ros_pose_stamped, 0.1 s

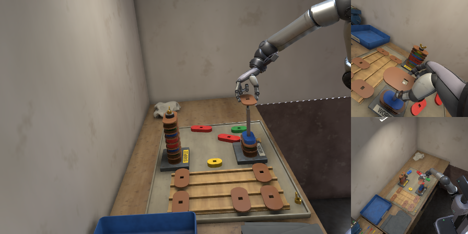R 371 -428 242, 29 32 -90, 72 -69 -1, 31, tips 12 9 105, 12 69 105, 5 37 55, -8 35 49. Base. Camera 1226 199 622, -58 -72 -38, -74 66 -11
pose: {position: {x: 0.3714, y: -0.4285, z: 0.2424}, orientation: {x: -0.896, y: -0.383, z: -0.203, w: 0.093}}
gripper: {position: 0.0314}
thumb: {thumb_x: 0.0123, thumb_y: 0.0091, thumb_z: 0.1048}
index: {index_x: 0.0124, index_y: 0.0695, index_z: 0.1050}
middle: {middle_x: 0.0053, middle_y: 0.0366, middle_z: 0.0545}
ring: {ring_x: -0.0083, ring_y: 0.0348, ring_z: 0.0486}
base: {forward: 0.0000, left: 0.0000, turn_left: 0.000}

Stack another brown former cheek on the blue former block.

pose: {position: {x: 0.3716, y: -0.4281, z: 0.2247}, orientation: {x: -0.893, y: -0.386, z: -0.207, w: 0.101}}
gripper: {position: 0.0169}
thumb: {thumb_x: 0.0126, thumb_y: 0.0165, thumb_z: 0.1045}
index: {index_x: 0.0132, index_y: 0.0631, index_z: 0.1050}
middle: {middle_x: 0.0052, middle_y: 0.0366, middle_z: 0.0552}
ring: {ring_x: -0.0082, ring_y: 0.0343, ring_z: 0.0492}
base: {forward: 0.0001, left: 0.0001, turn_left: 0.000}
